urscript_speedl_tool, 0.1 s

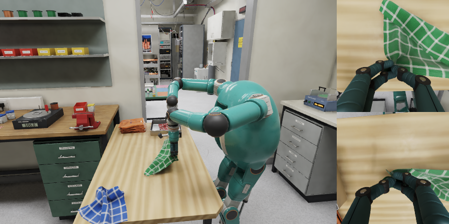R 18 555 1167, 0 100 0, 7 0 -100, 0, tips 0 -3 141, 12 9 145, -12 5 144. L 21 557 927, 1 100 1, -3 -1 100, 0, tips 0 5 142, 12 -7 144, -12 3 140. Base. Camera 668, -1 32 95, 100 2 0

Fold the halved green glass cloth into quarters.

speedl(in_tool([-0.037, 0.000, -0.088, 0.00, 0.00, -0.03]), a=5) # right
rq_move(255) # right
set_thumb([0.000, 0.000, 0.000]) # right
set_index([0.000, 0.000, 0.000]) # right
set_middle([0.000, 0.000, 0.000]) # right
speedl(in_tool([0.021, 0.008, -0.085, 0.00, 0.00, -0.07]), a=5) # left
rq_move(255) # left
set_thumb([0.000, 0.000, 0.000]) # left
set_index([0.000, 0.000, 0.000]) # left
set_middle([0.000, 0.000, 0.000]) # left
set_base([0.000, 0.000, 0.00])
